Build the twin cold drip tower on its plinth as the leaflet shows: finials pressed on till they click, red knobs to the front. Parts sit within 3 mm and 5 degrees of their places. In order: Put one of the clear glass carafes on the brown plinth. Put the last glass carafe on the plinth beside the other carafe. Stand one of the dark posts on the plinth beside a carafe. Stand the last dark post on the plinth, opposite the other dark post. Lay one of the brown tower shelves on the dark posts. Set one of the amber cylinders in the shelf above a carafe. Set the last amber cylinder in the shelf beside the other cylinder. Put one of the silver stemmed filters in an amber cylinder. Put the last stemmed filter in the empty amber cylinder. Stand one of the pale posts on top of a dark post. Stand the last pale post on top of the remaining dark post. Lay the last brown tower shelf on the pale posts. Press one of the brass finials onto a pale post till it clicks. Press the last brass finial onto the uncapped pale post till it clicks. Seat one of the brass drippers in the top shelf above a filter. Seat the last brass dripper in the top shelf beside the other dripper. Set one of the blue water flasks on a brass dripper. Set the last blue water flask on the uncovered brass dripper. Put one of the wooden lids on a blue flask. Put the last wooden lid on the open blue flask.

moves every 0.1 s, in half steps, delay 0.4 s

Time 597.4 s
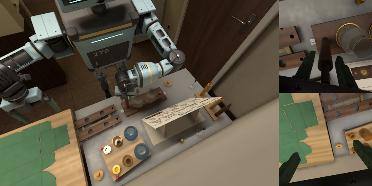C559 R398627297508598484590500544110e330609332 L476683348500600499600500501042e547626378

L571440486502486499500
L593456481502482499508
L604470477500480500500
L608480476500480500500e556482551
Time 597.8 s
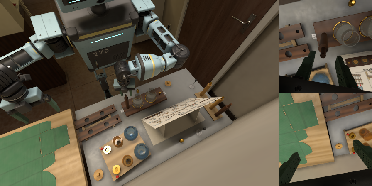C559 R397628297508598484590500544110e330609332 L480666347500600499600500504042e551617378

L608488476500482500500e550486551
L607494474500482500500e542492547
L608500476500480500500e535496545
L608500476500480500500e530496541
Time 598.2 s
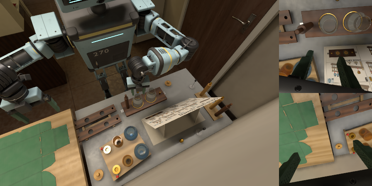C559 R398628297508598484590500544110e330609332 L501658342500600499598500518050e563613388

L606498477500480500500e524494534
L604500477502482499500e519496527
L588500480500484500500e516496522
L565500486500488500500
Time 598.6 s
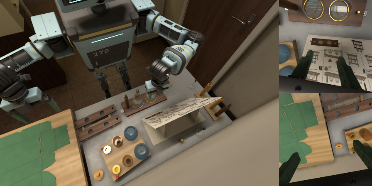C559 R398627297508598484590500544110e329609332 L525658337500600499595500532050e571611398

L535500491
L511500496499498498500
hold
hold
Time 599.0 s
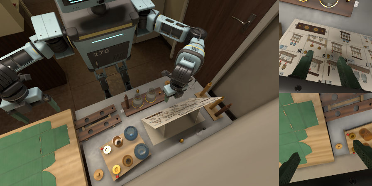C559 R398628297507598484590500544110e330609332 L544658332499600500590500543050e574611403

hold
B501503500
B502508500
B503514500
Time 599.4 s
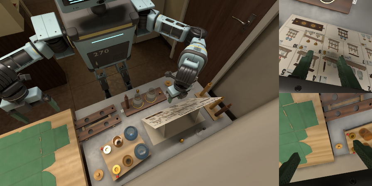C559 R398627297508598484590500544110e330609332 L545658332500600500590500544050e574611403

B503520500
L503500501 B504525501
B505529501
B506532501
B507535500
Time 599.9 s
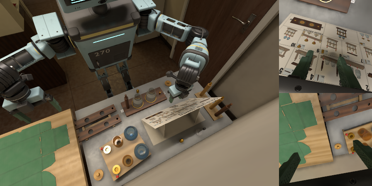C559 R401628298508598484590500544110e335609333 L549658333501600500590499544050e580611404

B507536500
B507536500
B507536501
B507534501
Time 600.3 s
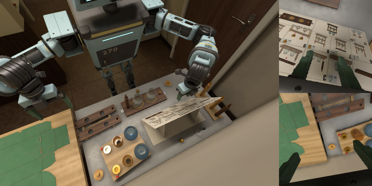C559 R414628301508598484590500544110e348609336 L562658337500600500590500544050e593611408

B506531501
B505527500
B504523500
B503518500
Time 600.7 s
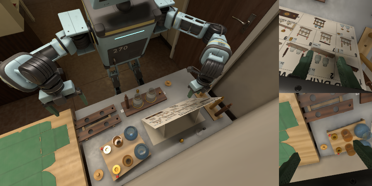C559 R430627306508598484590500544110e364609340 L577658341500600500590500544050e608611412

B503512500
B502506500
hold
hold
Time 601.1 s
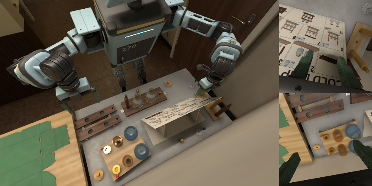C559 R441627309507598484590500544110e374609343 L589658344500600500590500544050e618611415

hold
hold
hold
hold
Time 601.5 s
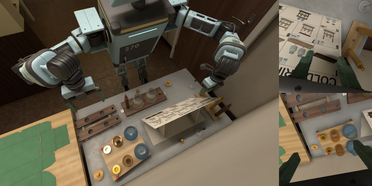C559 R444628309508598484590500544110e376609343 L591658344500600500590500544050e620611416

hold
L524504516
L550510532
L575516545
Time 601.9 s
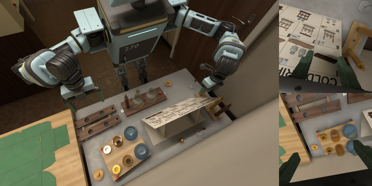C559 R444627309508598484590500544110e375609343 L591658344500600500590500544050e620611416

L589518547
L598520536
L601522514e512498532
L595524480
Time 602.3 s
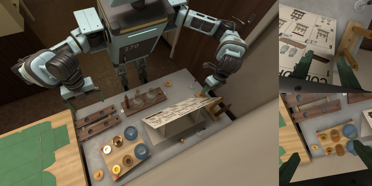C559 R444627309508598484590500544110e375609343 L600660350500600500590500544050e624612423

L585522452
L568520430498500501500
L553516422
L542514428
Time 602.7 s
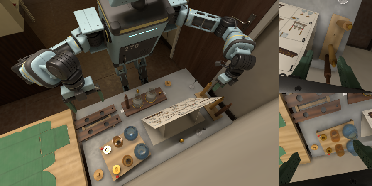C559 R444627309508598484590500544110e376609343 L621664353500600500590500544050e626612430

L533512439
L518506459
L507502481
hold
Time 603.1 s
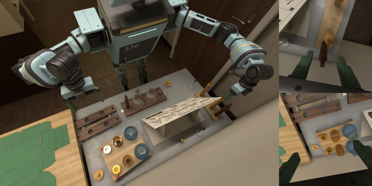C559 R444627309508598484590500544110e376609343 L634668338499600500590501544050e619613414

hold
L498522501500502500500
L496544501
L497560499
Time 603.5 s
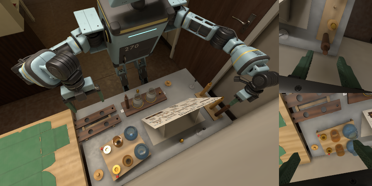C559 R444627309508598484590500544110e376609343 L637669333500600500590500544050e614613407

L499562498
L500564500
L500560500e489520491
L500550500
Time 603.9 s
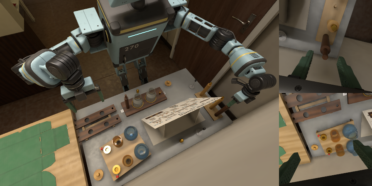C559 R444628309508598484590500544110e376609343 L637677333500600500590500543050e613617407

L500536500
L498522501
L499504498
hold
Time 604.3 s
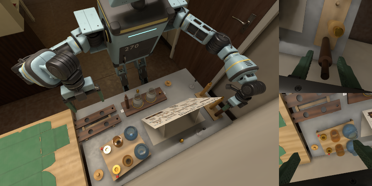C559 R444627309508598484590500544110e376609343 L637689333500600500590500543050e611622405

L500500500500500500460
L500500500500500500460
L500500500500500500460
L500500500500500500467
hold
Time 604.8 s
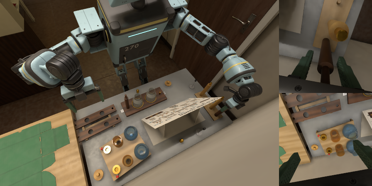C559 R444627309508598484590500544110e376609343 L636692333500600500590500543050e610623405

hold
hold
hold
L500476500
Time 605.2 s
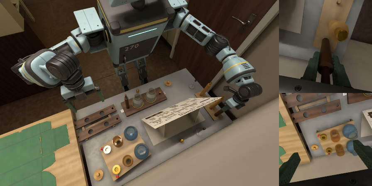C559 R444627309508598484590500544110e375609343 L636692333500600500590500543025e610623405

L500452500
L500434500
L501430502
L500414500
L498400501
L498394501
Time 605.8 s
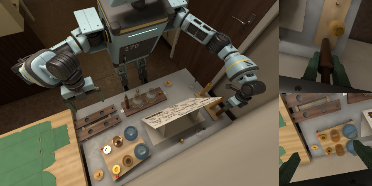C559 R444627309508598484590500544110e376609343 L636684333500600500590500543025e612620406

L499392503e504442499
L495394506
L493394511
L479404526
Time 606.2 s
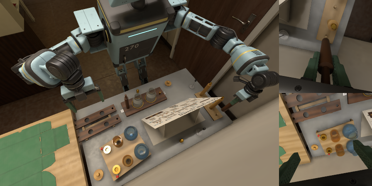C559 R444627309508598484590500544110e376609343 L637663333500600499590500543025e614611408

L465414543
L452436561
L443458573e539482576
L436480581e538482578
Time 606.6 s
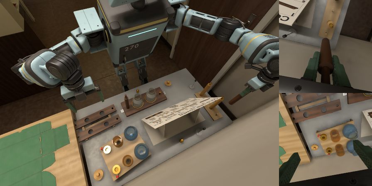C559 R444628309508598484590500544110e376609343 L634641336500600500590500544025e616600410

L432494583503500501500e531494576
L430504583e525510565
L429504581e520508563
L424516577e516510556
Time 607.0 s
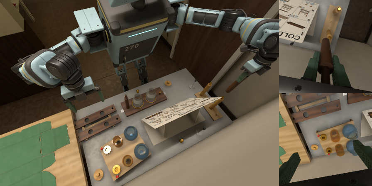C559 R444627309508598484590500544110e376609343 L623630351501600499590500544025e624596425

L419520568e510504543
L415536556e505510523
L411544543e502514506
L410556529
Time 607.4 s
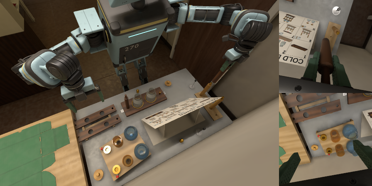C559 R444627309508598484590500544110e375609343 L607631368501600499590499544025e629597439

L413562515500500500500
L414568506
L414568500
L415568498
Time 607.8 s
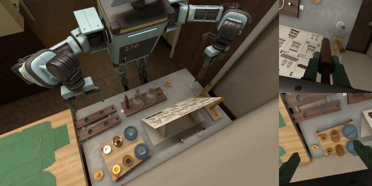C559 R444627309508598484590500544110e375609343 L589640378501600500590500544025e629600441

L418568499
L416568499
L416568499500498500500e467534431
L416568499e461534431
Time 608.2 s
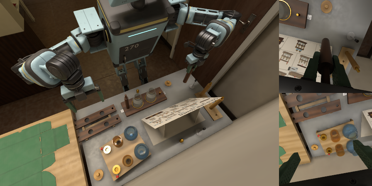C559 R444627309508598484590500544110e375609343 L570655378501600500590499544025e627606430

L422566500
L432556498
L449542499
L473520500
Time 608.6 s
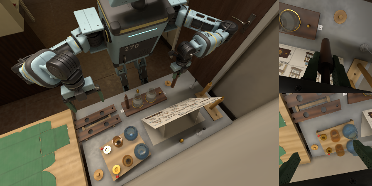C559 R444628309507599484590500544110e376609343 L552669379501600500590499544025e620614416

L492506501
hold
hold
L483504493498500501500
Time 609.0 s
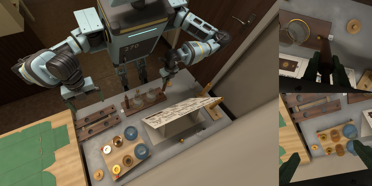C559 R444628309508598484590500544110e376609343 L541678378500600500590499544025e613621407

L469508489
L475516489
L490520495
L497520499
L500516500
